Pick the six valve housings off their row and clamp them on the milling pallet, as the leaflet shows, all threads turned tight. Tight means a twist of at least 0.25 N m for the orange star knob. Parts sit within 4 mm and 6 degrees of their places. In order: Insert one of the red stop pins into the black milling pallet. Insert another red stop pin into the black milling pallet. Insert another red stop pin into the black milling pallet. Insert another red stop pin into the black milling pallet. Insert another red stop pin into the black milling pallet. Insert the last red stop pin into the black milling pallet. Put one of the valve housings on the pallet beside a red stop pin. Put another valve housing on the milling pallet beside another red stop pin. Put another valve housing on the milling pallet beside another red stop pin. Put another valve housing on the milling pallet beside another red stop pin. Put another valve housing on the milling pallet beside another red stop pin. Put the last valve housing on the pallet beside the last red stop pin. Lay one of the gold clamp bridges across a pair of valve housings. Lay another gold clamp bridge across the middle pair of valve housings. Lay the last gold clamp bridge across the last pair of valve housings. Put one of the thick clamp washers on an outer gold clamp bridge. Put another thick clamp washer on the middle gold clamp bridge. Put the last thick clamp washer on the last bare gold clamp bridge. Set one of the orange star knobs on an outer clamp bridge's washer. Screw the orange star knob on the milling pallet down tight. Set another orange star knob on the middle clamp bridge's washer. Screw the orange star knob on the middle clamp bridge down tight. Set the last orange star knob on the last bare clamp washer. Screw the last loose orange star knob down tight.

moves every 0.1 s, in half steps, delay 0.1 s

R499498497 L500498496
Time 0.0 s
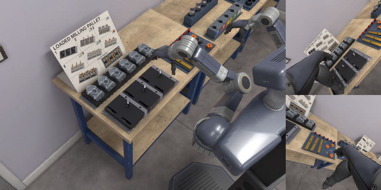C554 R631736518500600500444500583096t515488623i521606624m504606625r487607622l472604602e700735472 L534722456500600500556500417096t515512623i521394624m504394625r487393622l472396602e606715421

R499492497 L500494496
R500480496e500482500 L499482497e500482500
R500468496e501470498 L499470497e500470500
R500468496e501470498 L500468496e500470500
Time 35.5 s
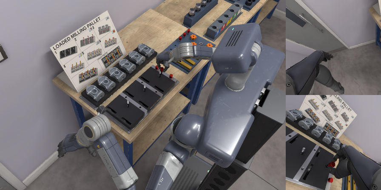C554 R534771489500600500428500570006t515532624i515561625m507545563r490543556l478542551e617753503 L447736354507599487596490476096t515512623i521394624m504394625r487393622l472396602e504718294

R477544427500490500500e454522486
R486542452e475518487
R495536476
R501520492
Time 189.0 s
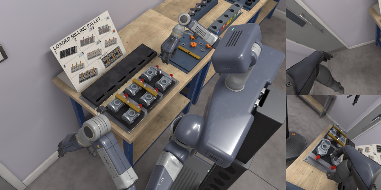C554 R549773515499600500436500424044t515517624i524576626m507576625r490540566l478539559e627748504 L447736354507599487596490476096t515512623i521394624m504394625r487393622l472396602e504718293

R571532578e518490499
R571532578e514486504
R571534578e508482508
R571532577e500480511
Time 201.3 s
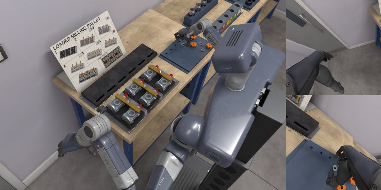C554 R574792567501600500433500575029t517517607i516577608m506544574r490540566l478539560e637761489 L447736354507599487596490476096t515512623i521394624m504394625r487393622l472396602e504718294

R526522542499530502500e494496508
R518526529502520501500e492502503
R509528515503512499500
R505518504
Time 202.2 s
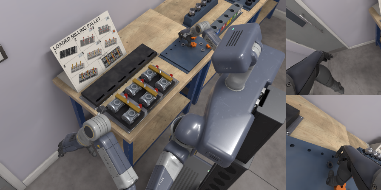C554 R579800576500600500450500587029t517517607i516577608m506544574r490540566l478539560e635761489 L447736354507599487596490476096t515512623i521394624m504394625r487393622l472396602e504718294

R500498500e510488507
Re526468516
Re535454520
Re535448520
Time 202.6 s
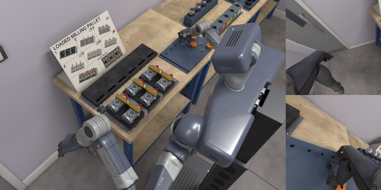C554 R578800576500600500450500587029t517517607i516577608m506544574r490540566l478539560e638758491 L447736354507599487596490476096t515512623i521394624m504394625r487393622l472396602e503718294

Re532444522
Re527442523
Re523438523
R501498498e518434523
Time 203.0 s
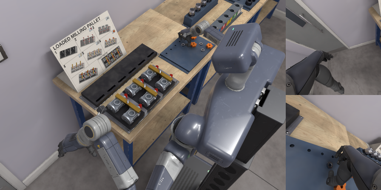C554 R578800576500600500450500587029t517517607i516577608m506544574r490540566l478539560e645746495 L447736354507599487596490476096t515512623i521394624m504394625r487393622l472396602e504718294

Re512434523
Re505434524
Re499436523
Re498454514
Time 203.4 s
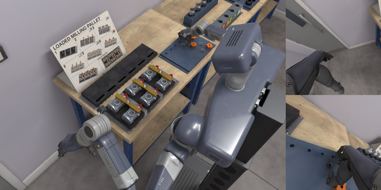C554 R578800576500600500450500587029t517517607i516577608m506544574r490540566l478539560e648732500 L447736354507599487596490476096t515512623i521394624m504394625r487393622l472396602e504718294

hold
hold
R501506498t500504499i500497500
R501514498t500506499i500495500
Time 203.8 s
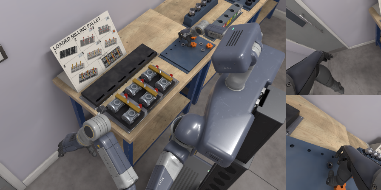C554 R578800576500600500450500587028t517517607i516577608m506544574r490540566l478539560e647726502 L447736354507599487596490476096t515512623i521394624m504394625r487393622l472396602e504718294

R501520498i500495500
R501522498i500495500
R501518498i500495500
R501510498i500495500
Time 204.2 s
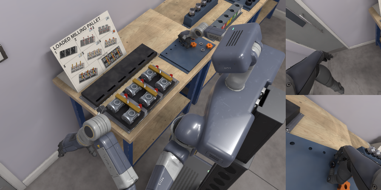C554 R578804576500600500450500587019t517523606i517570608m506544574r490540566l478539560e647728502 L447736354507599487596490476096t515512623i521394624m504394625r487393622l472396602e504718294

R503504499t500496500i501495500
Ri501495500
Ri501495500
Ri500495500
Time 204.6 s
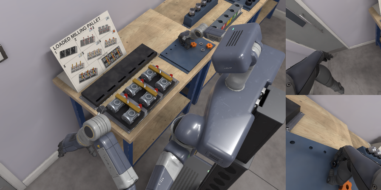C554 R578805576500600500450500587020t517520606i518565607m506544574r490540566l478539560e646729502 L447736354507599487596490476096t515512623i521394624m504394625r487393622l472396602e504718294

Ri500496500
Ri500496500
Ri501496500
Ri501496500
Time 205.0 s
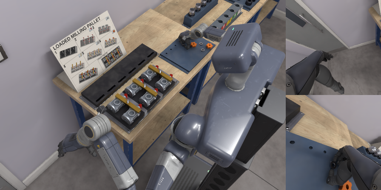C554 R578805576500600500450500587018t517519606i518560607m506544574r490540566l478539560e646729502 L447736354507599487596490476096t515512623i521394624m504394625r487393622l472396602e504718294

Ri500496500
Ri500496501
Rt500501500i499500500
Rt500504500i500499499m500500498r500500498l501500498
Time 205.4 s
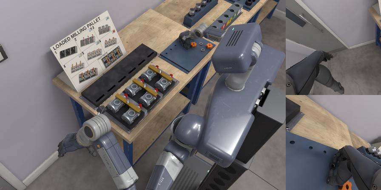C554 R578805576500600501450500587016t517519606i519556608m506544574r490540566l478539560e646729502 L447736354507599487596490476096t515512623i521394624m504394625r487393622l472396602e504718294

Rt500504499i500498498m500500497r500500497
Rt500504499i501497499m500500497r500500497l501500497
Ri501496499m500500497r500500497
Rm500500497r500500497l500500498
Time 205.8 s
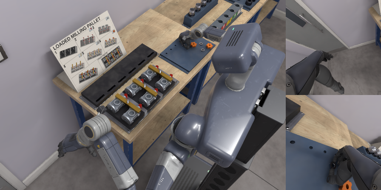C554 R578805576500600500450500587014t517522606i519557607m506544571r490540563l479539557e646729502 L447736354507599487596490476096t515512623i521394624m504394625r487393622l472396602e504718294

Rm500500497r500500497l500500498
R500494500
R499484497m500500497r500501498l500501498e504484502
R495468491500498500500e505474504
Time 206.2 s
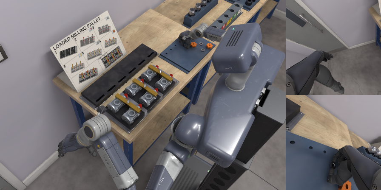C554 R578804576500600500450500587014t517522606i519558608m506544568r490540560l479539555e646729502 L447736354507599487596490476096t515512623i521394624m504394625r487393622l472396602e503718294

R488460477
R470460452500494500500m500500498r499501498l500501499
R453466427500490500500
R445470415500488500500e504486500
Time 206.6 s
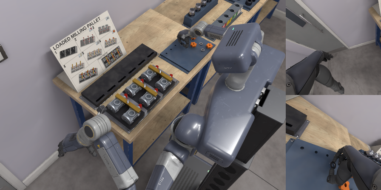C554 R573797568500600500447500585014t517522606i519558608m506544565r490541558l478541553e649724502 L447736354507599487596490476096t515512623i521394624m504394625r487393622l472396602e504718294

R442472412499488502500e498484504
R440472411497488501500
R440472411498488499500
R440472411500488500500
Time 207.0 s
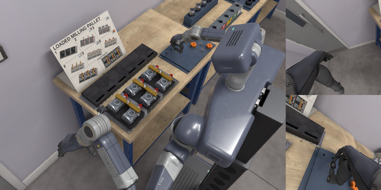C554 R560791549500600500440500580014t517522606i519558608m506544564r490542558l478541553e649722502 L447736354507599487596490476096t515512623i521394624m504394625r487393622l472396602e503718294

R442472412500488500500e478496516
R442470412500488500500e469494521
R442470412500488500500e461494525
R440472411498488499500e451494529
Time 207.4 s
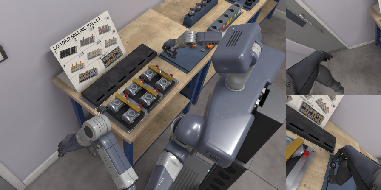C554 R547784530500600501433499574014t517522606i519558608m506544564r490542558l478541553e644721505 L447736354507599487596490476096t515512623i521394624m504394625r487393622l472396602e503718294

R442472412498488499500e446498529
R442474412500488500500e435500529
R440478411500488500500e425502528
R440484411500488500500e417508525
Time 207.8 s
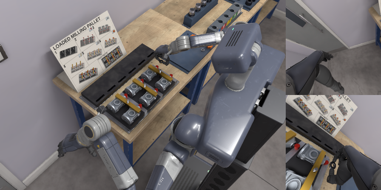C554 R534779511500600500427500568014t517522606i519558608m506544564r490542558l478541553e632721511 L447736354507599487596490476096t515512623i521394624m504394625r487393622l472396602e503718294

R441490409499486502500e407506519
R441494409499486502500e401510512
R441496409500488500500e395510507
R441498409498488499500i501495497r500501500e390508498
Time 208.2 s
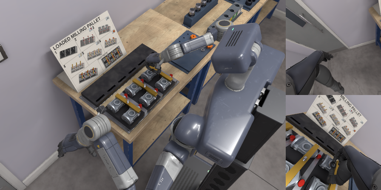C554 R520777491500600500420499560014t517522606i519558608m506544564r490542558l478541553e613722516 L447736354507599487596490476096t515512623i521394624m504394625r487393622l472396602e504718294

R441498409500488500500e387510488
R441498409500488500500e391508481
R441498409499488502500e393504471
R441500409499488502500e398504464
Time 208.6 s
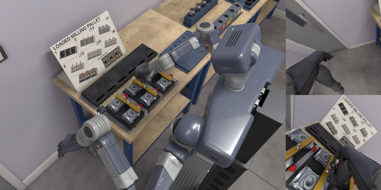C554 R506777471500600500415500553014t517522606i519558608m506544564r490542558l478541553e588724514 L447736354507599487596490476096t515512623i521394624m504394625r487393622l472396602e504718293

R440498411500488500500e403504458
R445498415500488500500e411502453
R452502425499488502500e430502456
R468512449499492502500
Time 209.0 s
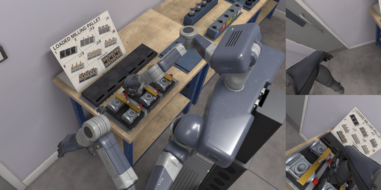C554 R493777452501600500411500545014t517522606i519558608m506544564r490542558l478541553e567725505 L447736354507599487596490476096t515512623i521394624m504394625r487393622l472396602e504718293

R485520474499496502500
R498516490
hold
hold
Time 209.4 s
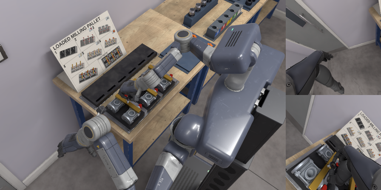C554 R490780447500600500409500542014t517522606i519558608m506544564r490542558l478541553e560727500 L447736354507599487596490476096t515512623i521394624m504394625r487393622l472396602e504718293

hold
R498508504
R494516508
R497520507
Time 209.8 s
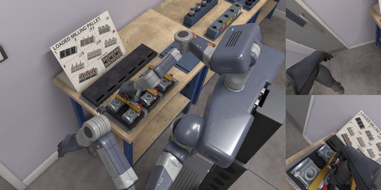C554 R489781447500600500409500542014t517522606i519558608m506544564r490542558l478541553e560727500 L447736354507599487596490476096t515512623i521394624m504394625r487393622l472396602e504718293

R501520503
R503524499
R503526499
R503516499
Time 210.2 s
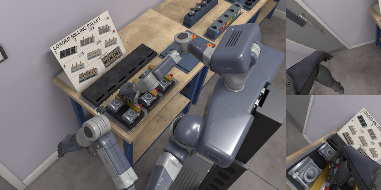C554 R488787448500600500409500542014t517522606i519558608m506544564r490542558l478541553e561730500 L447736354507599487596490476096t515512623i521394624m504394625r487393622l472396602e504718293

R502504501
hold
R504500502
Rt500501500i500496498
Ri500499499
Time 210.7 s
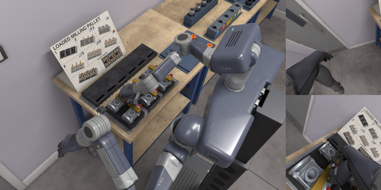C554 R488788447500600500409500542014t517522606i519558608m506544564r490542558l478541553e561731499 L447736354507599487596490476096t515512623i521394624m504394625r487393622l472396602e504718293

Rt500499500i500501500
Rt499498500i500502500
R502496501t499496500i500503500e496488500
R504476502t499495500i500504500e497482503
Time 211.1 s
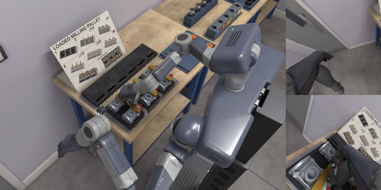C554 R489788448500600500409500542015t517521607i519559608m506544564r490542558l478541553e561731499 L447736354507599487596490476096t515512623i521394624m504394625r487393622l472396602e504718293

R510456507t498490507i498518500m500499504r500498503l500498502e503480508
R533456530500504500500t499494505m500500506r500498504l500499504e528482525
R558466553500508500500t500498500m500499507r500498504e556484542
R575480569500510500500t501504495i499503499m500500506r500499503l500500503e579490549
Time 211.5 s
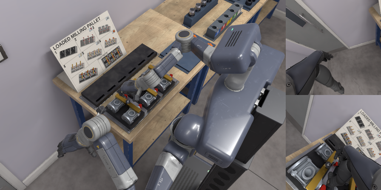C554 R491781450500600500410500543032t515512612i517574608m506543568r490541560l478540555e563727502 L447736354507599487596490475096t515512623i521394624m504394625r487393622l472396602e504718293

R580492576500510500500r500500502e593496547
R581496579500510500500i499500500r500500502l500500502e605494543
R582496577501510498500r500500502l501500501e609492534
R582496577501510498500r500500502l501500501e617488527
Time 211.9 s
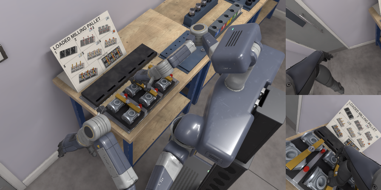C554 R508778466499600500414499550029t516516607i516577607m506543574r490540564l478540558e584725513 L447736354507599487596490476096t515512623i521394624m504394625r487393622l472396602e504718293

R580496576500508500500e624488515
R582496577500510500500l500499501e629484504
R582496577501510498500e628482492
R582498577501510498500e626476480
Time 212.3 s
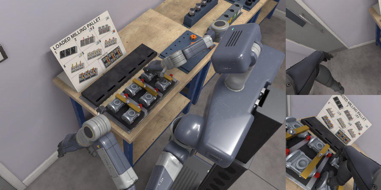C554 R525778483499600500417499556029t516516607i516577608m506543574r490540565l479540559e611723516 L447736354507599487596490476096t515512623i521394624m504394625r487393622l472396602e504718293

R580502576500510500500e625478467
R580508576500510500500e619480456
R580512576500510500500e605480448
R580516576500510500500e594482443
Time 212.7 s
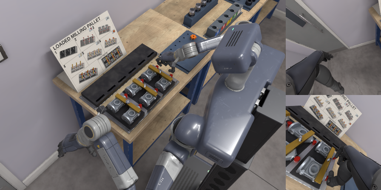C554 R543778500500600500422499562029t516516607i516577608m506543574r490540565l478539559e639718509 L447736354507599487596490476096t515512623i521394624m504394625r487393622l472396602e503718294

R580518576500510500500e582480442
R580520576500510500500e565476445
R580520576500510500500
R581520574500510500500
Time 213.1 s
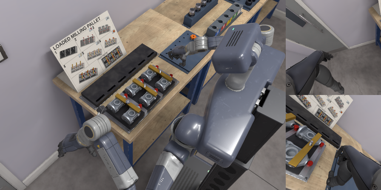C554 R561782517500600500427500568029t516516607i516577608m506543574r490540566l478539559e657713496 L447736354507599487596490476096t515512623i521394624m504394625r487393622l472396602e503718294

R579518575500510500500
R579520575500510500500e519466476
R579520574500510500500e505446489
R581520574500510500500e497450497
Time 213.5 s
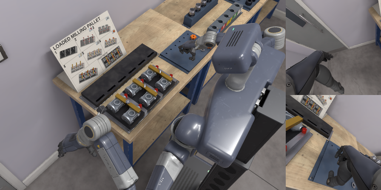C554 R578787533500600500432500573029t516516607i516577608m506543574r490540566l478539559e665708488 L447736354507599487596490476096t515512623i521394624m504394625r487393622l472396602e503718294

R579518575500510500500e496474500
R579520575500510500500e504502495
R579522574500510500500e509530493
R575520569502510501500e513548490
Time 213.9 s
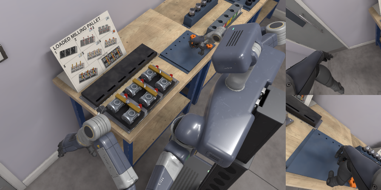C554 R595792550500600499438500578029t516516607i516577608m506543574r490540566l478539559e665702487 L447736354507599487596490476096t515512623i521394624m504394625r487393622l472396602e503718294

R567520562503508499500e506548496
R547526542501504498500
R524528521
R508518508
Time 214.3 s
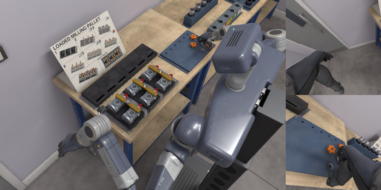C554 R609797563500600500442500582029t516516607i516577608m506543574r490540566l478539559e666712486 L447736354507599487596490476096t515512623i521394624m504394625r487393622l472396602e503718294

R503506499
hold
R502498496500502500500
hold
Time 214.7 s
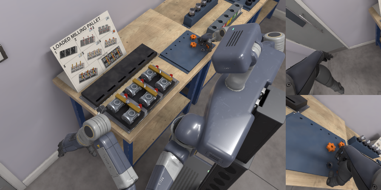C554 R610799564500600500442500582029t516516607i516577608m506543574r490540566l478539559e666715486 L447736354507599487596490476096t515512623i521394624m504394625r487393622l472396602e503718294

hold
hold
hold
R503506499t501505499i501495500
R501514498
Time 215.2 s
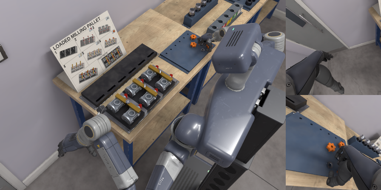C554 R610799564500600500443500582029t516516607i516577608m506543574r490540566l478539559e666714486 L447736354507599487596490476096t515512623i521394624m504394625r487393622l472396602e503718294

R501520498t501505500i501495500
R500520500t500503500i500495500
R501518498i500495500
R501512498i500495500
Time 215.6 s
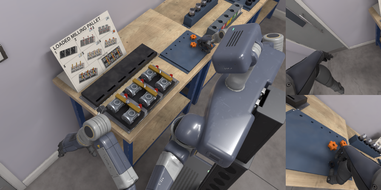C554 R610803564500600500443500582020t517522606i517571608m506543574r490540566l478539559e665717487 L447736354507599487596490476096t515512623i521394624m504394625r487393622l472396602e503718294

Rt501503500i501495500
Rt501503500i501495500
Rt501504500i501495500
Rt500504500i500495500
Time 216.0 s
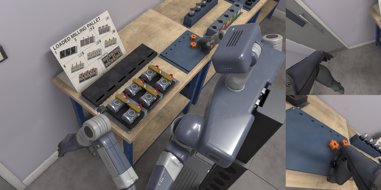C554 R610805564500600500443500582014t517525606i518565608m506543574r490540565l478539559e665718487 L447736354507599487596490476096t515512623i521394624m504394625r487393622l472396602e503718294

Rt499500500i499500500
Rt500501499i500498499m500500499l501500499
Rt500503498i500497498m500500497r500500497l501500497
R503492499
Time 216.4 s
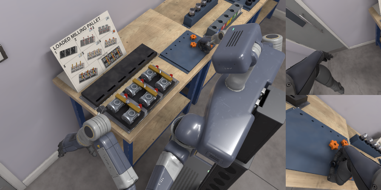C554 R610805564500600500443500582012t517526607i518563608m506543573r490540565l478539559e665718487 L447736354507599487596490476096t515512623i521394624m504394625r487393622l472396602e503718294

R501482498t500503499i501496499m500500497r500500497l501500497
R496466494502498501500i501495499m500500497r500500497l501501498e502472501
R487454486m500500497l500501498
R462458462500494500500t500500499i500497499m500500497r500501498l500501498
